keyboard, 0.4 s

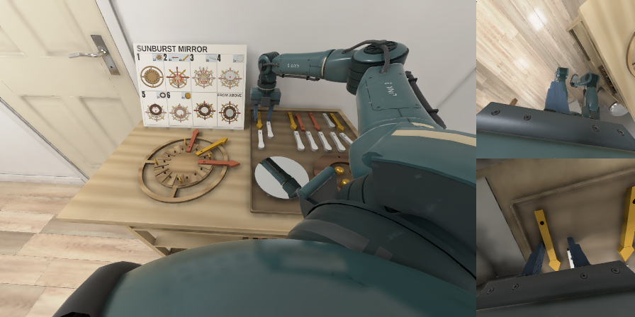R 103 367 599, -1 100 0, 100 1 -5, 46. L -377 213 8, 2 100 0, 81 -1 58, 0. Base. Head -37 46. Camera 1188, 0 72 70, 100 0 0

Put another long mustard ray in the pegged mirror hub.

R> a1 f2 x46
